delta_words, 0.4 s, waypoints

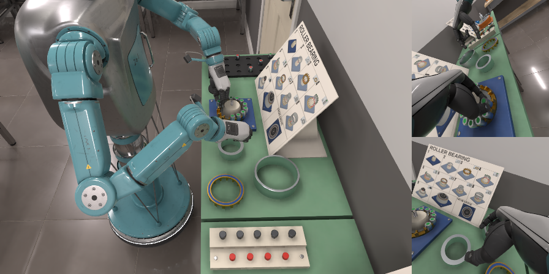R 59 662 584, 0 91 42, 100 0 1, 42, tips 15 7 124, 15 86 125, 7 44 74. L 22 717 815, -3 100 0, -49 -1 87, 5, tips 15 -31 124, 16 -58 125, 7 -45 63. Base. Camera 1637, -3 75 67, 100 4 0

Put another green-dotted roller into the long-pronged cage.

R left 1 up 1 near 1 tipaway 0 close 1t500500500i500500500m500500499 L down 18 tipaway 0 close 5t503476490i505524489m500500500 B500499500
